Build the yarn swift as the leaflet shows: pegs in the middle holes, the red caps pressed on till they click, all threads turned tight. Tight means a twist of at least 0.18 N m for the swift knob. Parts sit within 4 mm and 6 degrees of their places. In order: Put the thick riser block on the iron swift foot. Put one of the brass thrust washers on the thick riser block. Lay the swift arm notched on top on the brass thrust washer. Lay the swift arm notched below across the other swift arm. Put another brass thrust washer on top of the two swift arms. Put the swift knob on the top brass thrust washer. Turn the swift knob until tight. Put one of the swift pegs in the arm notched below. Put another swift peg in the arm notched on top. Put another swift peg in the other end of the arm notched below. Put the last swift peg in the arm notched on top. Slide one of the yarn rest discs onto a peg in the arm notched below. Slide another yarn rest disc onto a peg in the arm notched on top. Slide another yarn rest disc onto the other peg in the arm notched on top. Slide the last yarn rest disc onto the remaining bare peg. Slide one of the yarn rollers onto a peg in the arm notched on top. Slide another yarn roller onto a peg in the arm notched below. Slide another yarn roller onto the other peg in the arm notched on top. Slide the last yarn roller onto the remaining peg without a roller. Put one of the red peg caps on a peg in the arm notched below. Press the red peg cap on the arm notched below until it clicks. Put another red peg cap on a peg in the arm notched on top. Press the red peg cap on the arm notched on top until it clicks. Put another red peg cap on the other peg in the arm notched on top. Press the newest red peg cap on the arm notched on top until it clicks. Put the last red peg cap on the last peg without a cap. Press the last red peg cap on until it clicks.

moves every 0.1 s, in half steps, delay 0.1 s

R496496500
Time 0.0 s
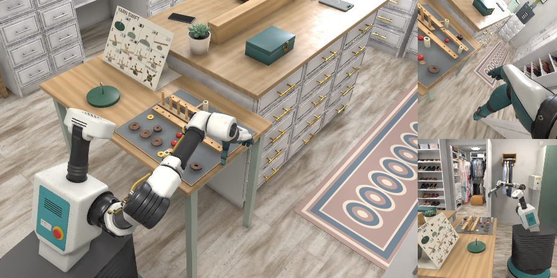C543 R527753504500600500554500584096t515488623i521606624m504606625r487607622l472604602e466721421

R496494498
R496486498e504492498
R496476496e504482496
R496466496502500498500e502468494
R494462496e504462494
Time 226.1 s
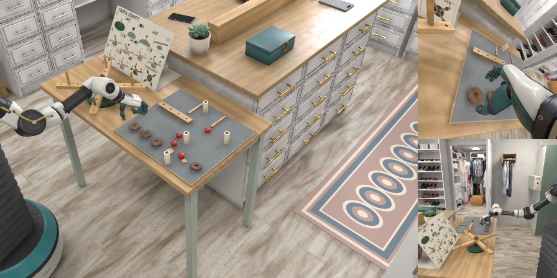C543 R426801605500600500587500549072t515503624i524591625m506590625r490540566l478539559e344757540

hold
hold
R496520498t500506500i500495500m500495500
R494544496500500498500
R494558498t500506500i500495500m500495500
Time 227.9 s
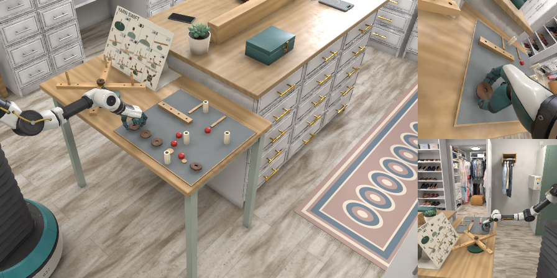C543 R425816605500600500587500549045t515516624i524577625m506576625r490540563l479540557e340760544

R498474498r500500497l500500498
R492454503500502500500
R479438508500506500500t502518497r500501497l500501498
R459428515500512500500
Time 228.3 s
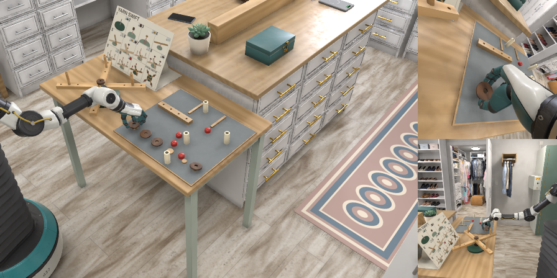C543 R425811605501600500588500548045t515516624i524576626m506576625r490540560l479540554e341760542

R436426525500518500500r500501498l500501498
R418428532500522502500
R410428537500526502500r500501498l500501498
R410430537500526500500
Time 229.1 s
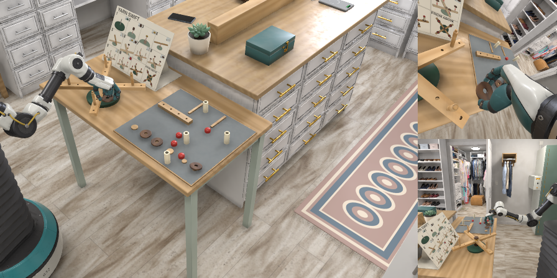C543 R396784616501600500598499520045t515516624i524576626m506576625r490542556l478542551e328768551

R445458522500514500500
R457468517500510500500
R469476512500508500500
R481482507498506502500
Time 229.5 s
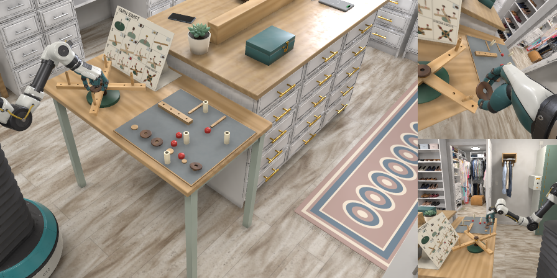C543 R385775621501600500600499510045t515516624i524576626m506576625r490543556l478542551e320769563

hold
hold
hold
hold
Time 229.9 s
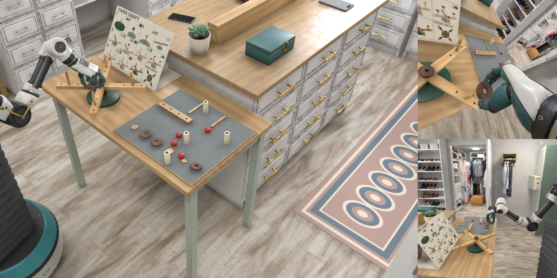C543 R383774622500600500600500507045t515516624i524576626m506576625r490543556l478542551e318769566

R496496500
hold
hold
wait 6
R488516507
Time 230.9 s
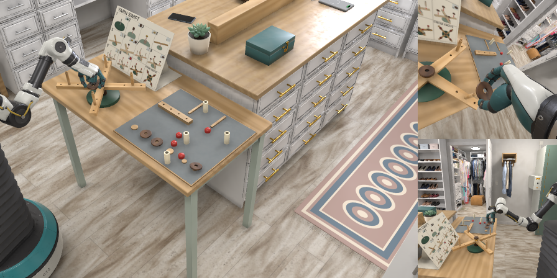C543 R383774622500600500600500507045t515516624i524576626m506576625r490543556l478542551e318769567

R481534513
R481542513
R489532509502500498500
R494528502
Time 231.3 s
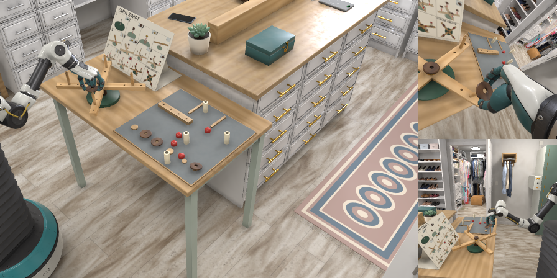C543 R381779624500600500600500507045t516516624i524576626m506576625r490543556l478542551e314770567

R498526500
R500532500
R498542500
R496556498
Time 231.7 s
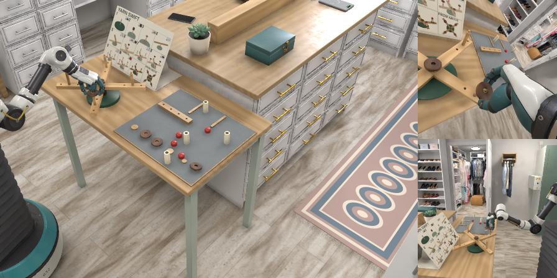C543 R380786625500600500600500507045t516516624i524576626m506576625r490543556l478542551e312772565

R498562500
R498552500
R498534500
R496516498
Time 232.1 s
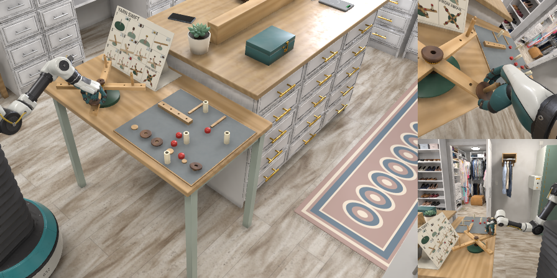C543 R380798625500600500600500507045t515516624i524576626m506576625r490543556l478542551e309774561

hold
hold
R498498500
hold
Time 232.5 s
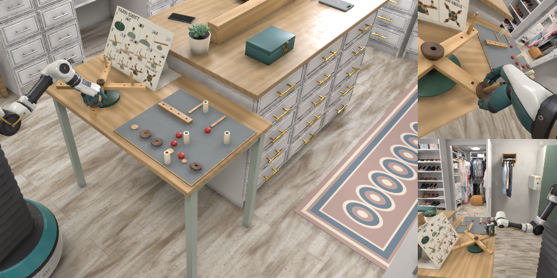C543 R380801624500600500600500507045t516516624i524576626m506576625r490543556l478542551e308774561

Rt500509499i500495499m500496499
R498496500t500501500i500500501m500499500
Rt500498500i500502500m500502500
R498494500t500496500i500504500m500504500
Rt500491500i500510499m500510500r500499502l500499501
Rr500496504l501498505
Rt500496500i500505500r500499505l500499503
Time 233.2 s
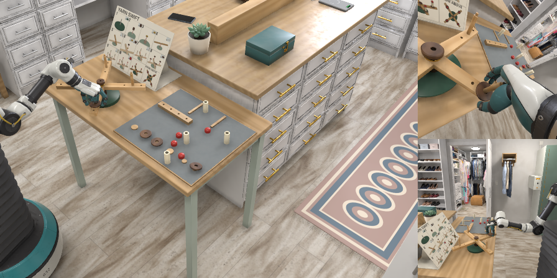C543 R380800624500600500600500507059t515509624i524584626m506583625r490543557l478541551e308774561

Rm500501500r500499503l501498506
Rr500501504
R498492500t500496500i500504500m500504500
R498474498t500496500r500501503l500500502
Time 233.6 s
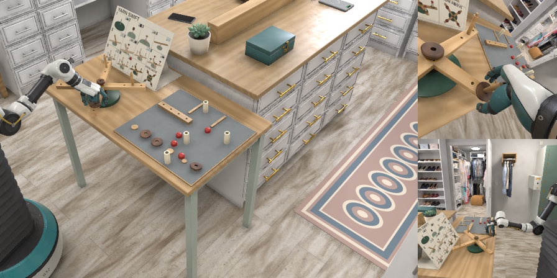C543 R380800625500600500600500507064t515507624i524587626m506586625r490541562l479539558e309774561

R498450498r500500502
R498422500
R496404500
R498398498500496500500r500499501
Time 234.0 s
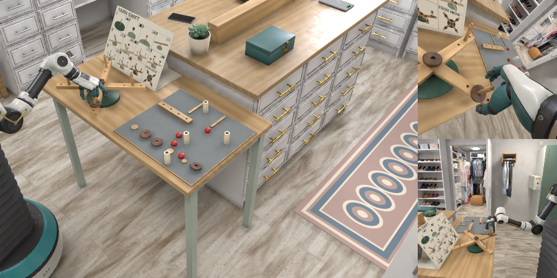C543 R380789624501600501600499507072t515503624i524591626m506590625r490541565l478539559e310773563

R500412498498488500500
R502450496498480500500
R504488494500472500500r500500501
R502508494500474500500
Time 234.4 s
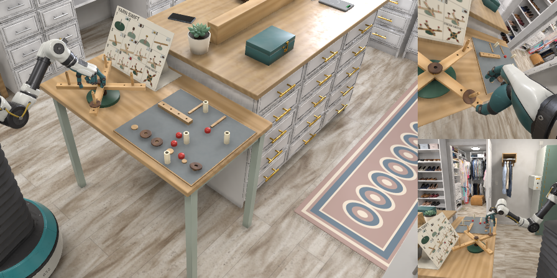C543 R381775624500600500598500517072t515503624i524591626m506590625r490540565l478539559e316770566

R502506496500482500500
hold
hold
R496498500
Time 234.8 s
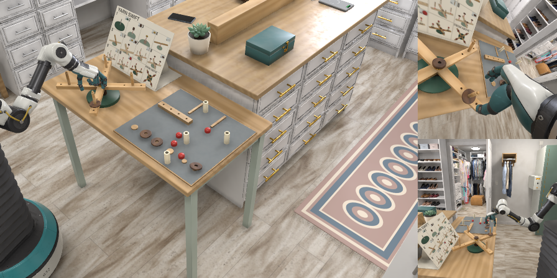C543 R382777623500600500596500528072t515503624i524591626m506590625r490541566l479539559e318771561

hold
hold
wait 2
B500496500
B500489500
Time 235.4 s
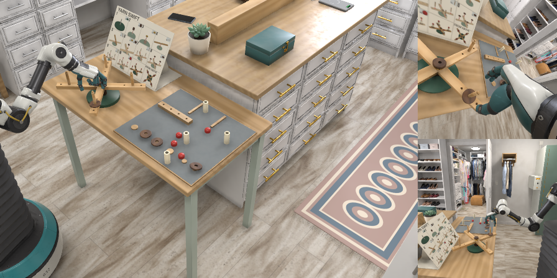C543 R382777623500600500596500528072t515503624i524591626m506590625r490541566l479539559e318771561

B500480500
B499472500
B499465501
B499459501
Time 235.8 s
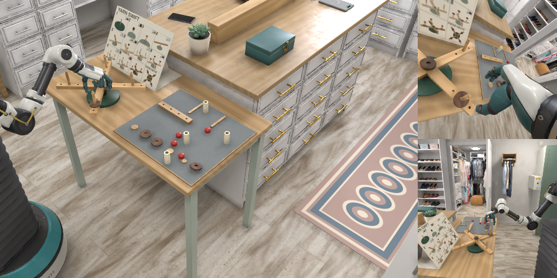C543 R390777619501600500596500528072t515503624i524591626m506590625r490541566l479539559e325771557

B499455501
B499452500
B500450500
B500450501
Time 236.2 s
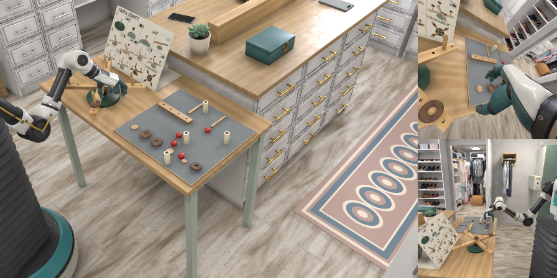C543 R407777610500600500596500528072t515503624i524591626m506590625r490541566l479539559e342771548

B499450501
B499453500
B499456500
B499461501
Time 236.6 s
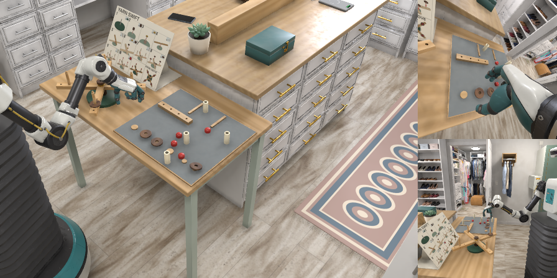C543 R426777600500600500596500528072t515503624i524591626m506590625r490541566l479539559e360771539

B499467501
B500475500
B500483500
B500491500
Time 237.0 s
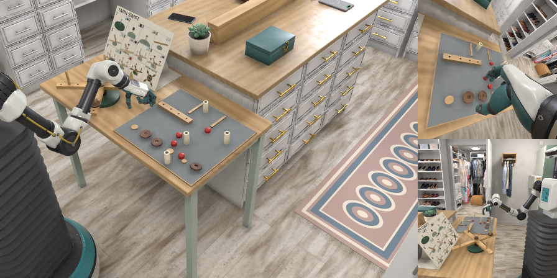C543 R438777594500600500596500528072t515503624i524591626m506590625r490541566l479539559e373771533

hold
hold
hold
hold
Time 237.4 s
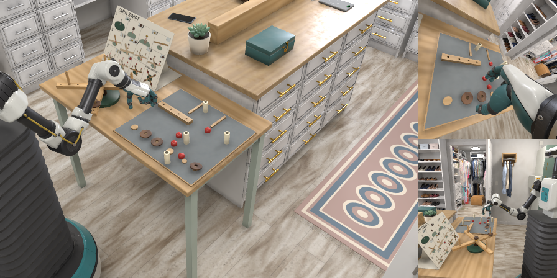C543 R438777594501600500596499528072t515503624i524591626m506590625r490541566l479539559e375771532

hold
R500516498500494500500
R500538498500488500500
R500562496500480500500
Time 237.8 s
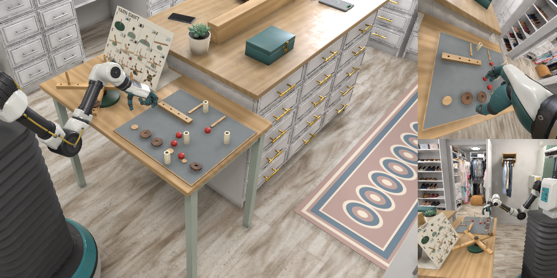C543 R439780594500600500595500531072t515503624i524591626m506590625r490541566l479539559e375771530

R502574494500476500500
R504574494500478500500
R504566496502480500500
R500548498502488500500
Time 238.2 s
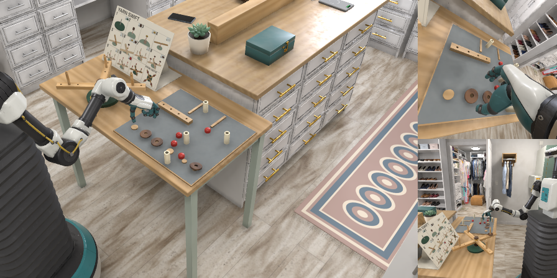C543 R440795593500600500589500545072t515503624i524591626m506590625r490541566l479539559e374773521

R498532498
R496514500
hold
R498496500
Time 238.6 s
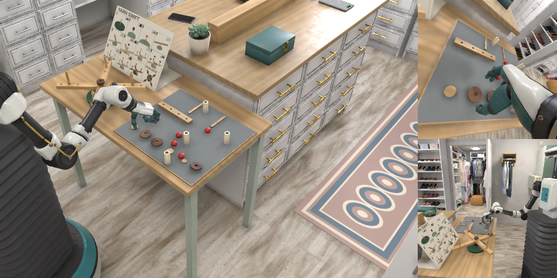C543 R440801592500600500588500548072t515503624i524591626m506590625r490541566l479539559e374774517

hold
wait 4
R498498502
hold
hold
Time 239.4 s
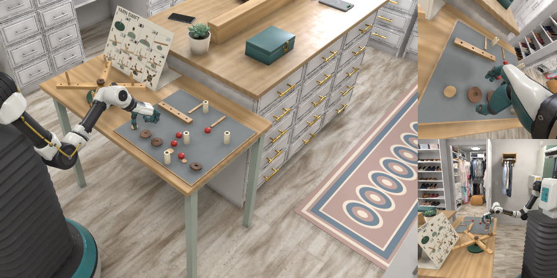C543 R440801592500600500588500548072t515503624i524591626m506590625r490541566l479539559e374774517

R498496500
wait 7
R496520500500498500500t500505500i500496500m500495500
R494546498
R494558498t500505500i500496500m500495500
